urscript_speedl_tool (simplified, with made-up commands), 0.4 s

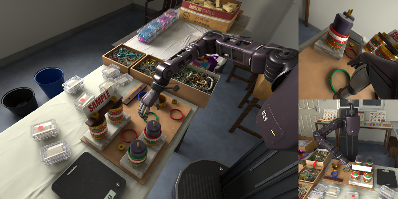R 58 637 504, 9 99 -11, -71 -1 -70, 76, tips 13 -6 104, 17 81 107, 4 85 105, -11 85 102, -23 83 88. Base. Camera 693, 6 73 68, 100 -8 0

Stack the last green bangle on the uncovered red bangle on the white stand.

speedl(in_tool([-0.001, 0.002, 0.022, 0.00, 0.00, 0.00]), a=5)
rq_move(14)
set_thumb([0.000, 0.000, 0.000])
set_index([0.000, 0.000, 0.000])
set_middle([0.000, 0.000, 0.000])
set_ring([0.000, 0.000, 0.000])
set_little([0.000, 0.000, 0.000])
set_base([0.000, 0.000, 0.000])
